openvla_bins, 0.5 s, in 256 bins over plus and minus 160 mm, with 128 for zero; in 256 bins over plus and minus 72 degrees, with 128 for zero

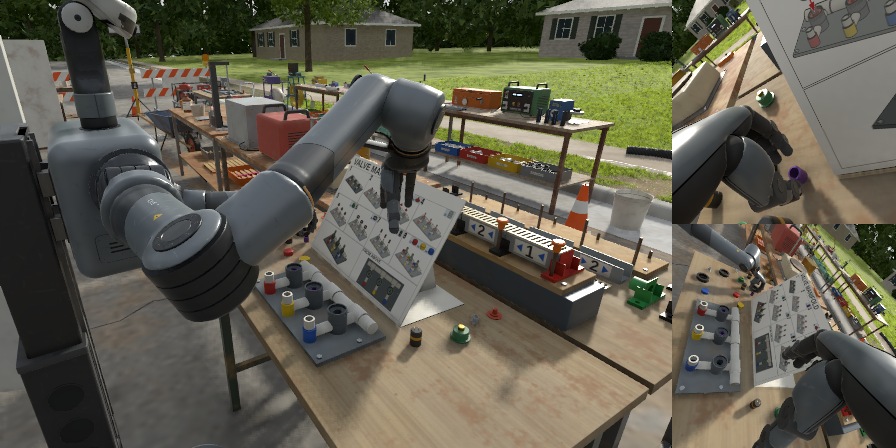R 101 -20 752, 1 92 39, 6 -39 92, 96, tips 17 -13 122, 29 106 123, 6 107 125, -18 107 121. L -110 24 1531, 1 92 38, -63 30 -71, 31, tips 17 -23 124, 26 -70 125, 6 -71 125, -13 -41 67. Base. Camera 665, 0 -92 -39

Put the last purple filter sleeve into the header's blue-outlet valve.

128 128 128 128 128 128 255 128 128 128 128 128 128 128 128 128 128 128 128 129 141 134 128 128 128 78 128 126 128 128 129 128 128 130 128 128 128 128 128 128 128
